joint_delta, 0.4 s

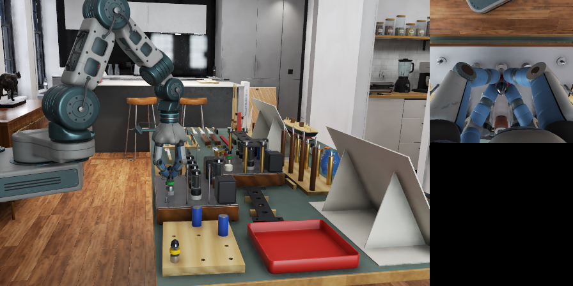R joints 69 -80 16 127 0 37 -12, 423 -102 116, 0 0 -100, 93 38 0, 16, tips 0 -16 156, 17 0 157, 0 19 157, -17 0 157. Torso joints 592. Base. Camera -113 -1197 470, 53 82 -21, 84 -54 2

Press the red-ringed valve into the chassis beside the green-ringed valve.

R499503523506500471498485t500529480i455500461m500456463r545500461 B500500500
